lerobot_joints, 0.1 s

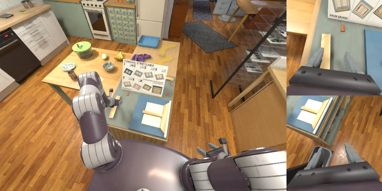R joints 70 22 43 129 101 35 -26, 235 -299 214, 50 28 -82, 50 -86 1, 66. L joints 32 60 30 85 139 32 6, 497 367 87, 59 -4 -81, -7 -100 0, 66. Torso joints 882. Base. Camera 13 17 928, 57 14 -81, 23 -97 0
{"right_j1.pos": 70.2, "right_j2.pos": 21.7, "right_j3.pos": 43.3, "right_j4.pos": 129.4, "right_j5.pos": 101.1, "right_j6.pos": 35.1, "right_j7.pos": -26.1, "right_grip.pos": 71, "left_j1.pos": 31.6, "left_j2.pos": 59.5, "left_j3.pos": 29.5, "left_j4.pos": 85.3, "left_j5.pos": 139.0, "left_j6.pos": 31.8, "left_j7.pos": 6.5, "left_grip.pos": 70, "t1.pos": 881.8, "forward.pos": 0.0, "left.pos": 0.0, "turn_left.pos": 0.0}

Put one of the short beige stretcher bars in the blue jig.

{"right_j1.pos": 70.2, "right_j2.pos": 21.7, "right_j3.pos": 43.3, "right_j4.pos": 129.3, "right_j5.pos": 101.1, "right_j6.pos": 35.1, "right_j7.pos": -26.1, "right_grip.pos": 71, "left_j1.pos": 32.5, "left_j2.pos": 60.4, "left_j3.pos": 29.7, "left_j4.pos": 83.0, "left_j5.pos": 144.7, "left_j6.pos": 30.0, "left_j7.pos": 6.3, "left_grip.pos": 70, "t1.pos": 881.9, "forward.pos": 0.0, "left.pos": 0.0, "turn_left.pos": 0.0}
